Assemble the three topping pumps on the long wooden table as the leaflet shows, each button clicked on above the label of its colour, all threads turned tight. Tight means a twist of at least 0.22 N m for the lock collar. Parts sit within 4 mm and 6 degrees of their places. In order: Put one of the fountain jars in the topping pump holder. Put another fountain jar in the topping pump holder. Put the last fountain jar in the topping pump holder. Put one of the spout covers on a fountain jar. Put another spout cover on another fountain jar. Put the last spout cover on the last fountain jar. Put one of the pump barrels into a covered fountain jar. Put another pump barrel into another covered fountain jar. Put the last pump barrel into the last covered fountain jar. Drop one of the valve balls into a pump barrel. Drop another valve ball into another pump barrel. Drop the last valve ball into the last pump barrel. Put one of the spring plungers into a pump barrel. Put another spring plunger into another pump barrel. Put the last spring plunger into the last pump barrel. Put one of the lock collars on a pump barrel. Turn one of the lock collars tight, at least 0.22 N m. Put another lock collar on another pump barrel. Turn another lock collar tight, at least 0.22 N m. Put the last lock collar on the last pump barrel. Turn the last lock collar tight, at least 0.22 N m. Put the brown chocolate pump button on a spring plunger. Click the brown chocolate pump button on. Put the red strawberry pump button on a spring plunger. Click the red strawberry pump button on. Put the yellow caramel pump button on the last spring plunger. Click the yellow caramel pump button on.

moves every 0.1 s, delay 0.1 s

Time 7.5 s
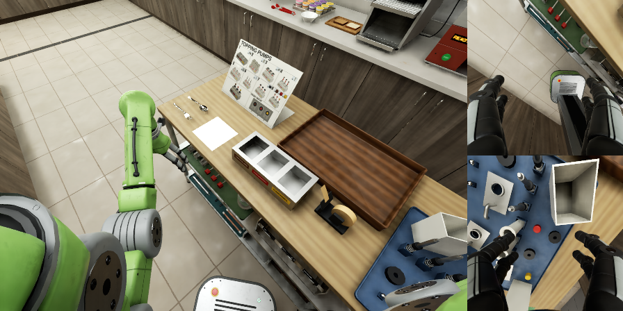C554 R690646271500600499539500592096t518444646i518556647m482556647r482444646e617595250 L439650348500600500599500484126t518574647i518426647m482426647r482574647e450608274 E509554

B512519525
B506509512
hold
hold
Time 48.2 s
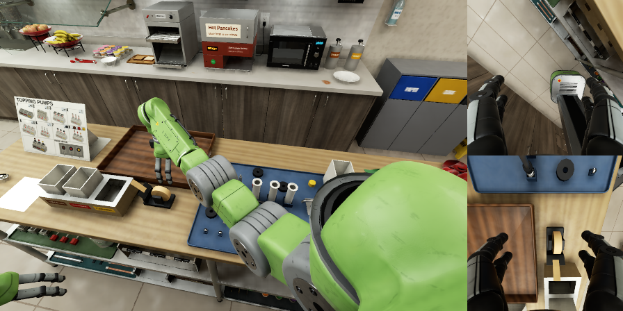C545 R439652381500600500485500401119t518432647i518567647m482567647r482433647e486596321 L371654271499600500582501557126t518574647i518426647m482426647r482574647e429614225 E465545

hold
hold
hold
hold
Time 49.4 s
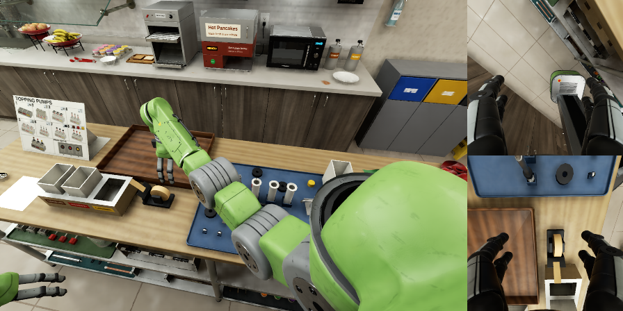C545 R444652381500600500482500402115t518435647i518566647m482566647r482434647e490597320 L373655271500600500582500557126t518574647i518426647m482426647r482574647e432614225 E465545

R560499502500513500500t500506501i500490502m500490502r500510502
R567499503499515500500t500497500i500499500m500499500r500501500
R568499503499516500500t500500499i500497499m500497499r500503499
R567500503499516499500t500501499i500499499r500501499
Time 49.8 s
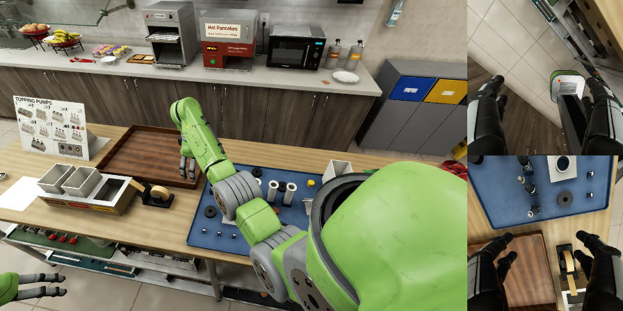C545 R470651383499600501461500408104t518439647i518559647m482559647r482441647e506606316 L372654271500600500582500557126t518574647i518426647m482426647r482574647e430614225 E465545

R567500502499517499500t500504499i500498499m500498499r500503499
R567500502499518499500t500502500i500498500m500498500r500502500
R567500502499518499500t500511501i500482501m500482501r500518501
R567500502499518499500t500501500i500499500m500499500r500501500
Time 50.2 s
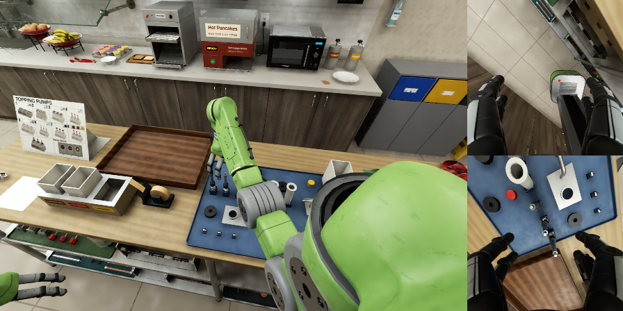C545 R497652384499600500440500420093t518445647i518554647m482554647r482446647e519609312 L372655271500600500582500557126t518574647i518426647m482426647r482574647e431614225 E465545

R568499503500519499500t500505500i500492500m500492500r500508500
R568499503500519499500t500496500i500508499m500507499r500492499
R568499502500520499500
R566500502499520499500t500497500
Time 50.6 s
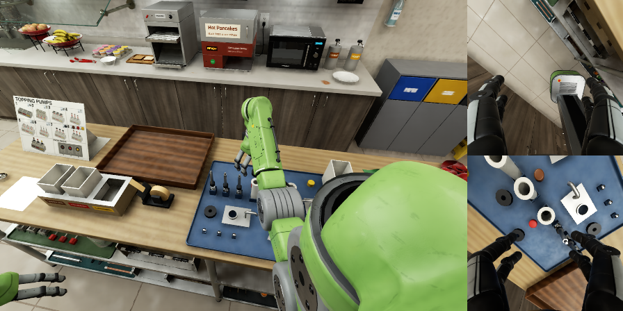C545 R524651385499600501421500439092t518445647i518553647m482553647r482447647e530611311 L372655271500600500582500557126t518574647i518426647m482426647r482574647e430614225 E465545

R566500502499520499500m500503500
R566499502500519499500e525496506
R566498502501518499500e526495506
R566499502500518499500
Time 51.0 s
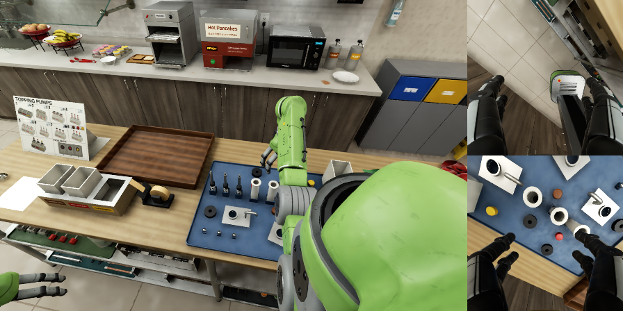C545 R551652386500600500407500463095t518444647i518556647m482556647r482444647e541610313 L372655271500600500582500557126t518574647i518426647m482426647r482574647e430614225 E465545

R566499502500518500500
R566498502500518500500
R566499502501517499500
R565499502501516499500
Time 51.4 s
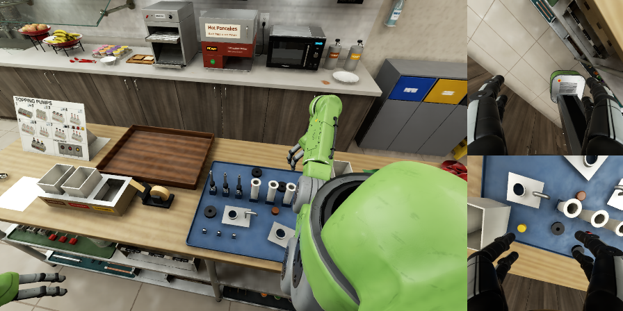C545 R579652388499600499401499487096t518444647i518556647m482556647r482444647e553607318 L372655271500600500582500557126t518574647i518426647m482426647r482574647e430614225 E465545

R565499502501516499500
R563498502501515499500
R559498501501514499500
R548498501501511499500
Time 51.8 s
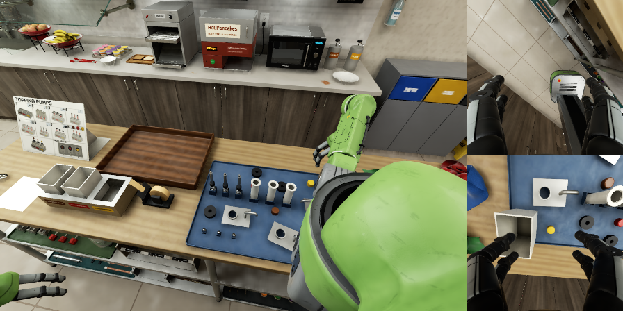C545 R604652389499600499400499509096t518444647i518556647m482556647r482444647e567602323 L372655271500600500582500557126t518574647i518426647m482426647r482574647e430614225 E465545

R535498501501508498500
R521498500501505498500
R512498500501503499500
hold
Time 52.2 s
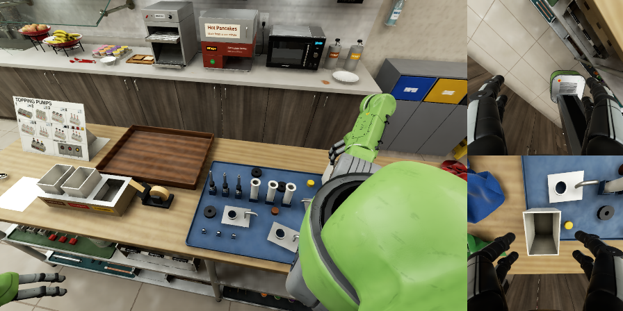C545 R615652389500600500402500517096t518444647i518556647m482556647r482444647e573598325 L372655271500600500582500557126t518574647i518426647m482426647r482574647e430614225 E465545

hold
R499499498
hold
hold
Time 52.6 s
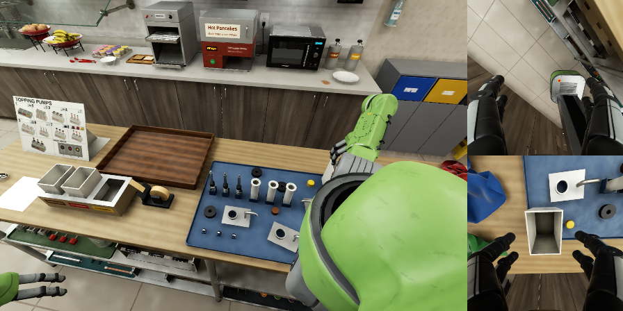C545 R616652389500600500402500518096t518444647i518556647m482556647r482444647e574598325 L372655271500600500582500557126t518574647i518426647m482426647r482574647e430614225 E465545

hold
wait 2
R498498499
hold
hold
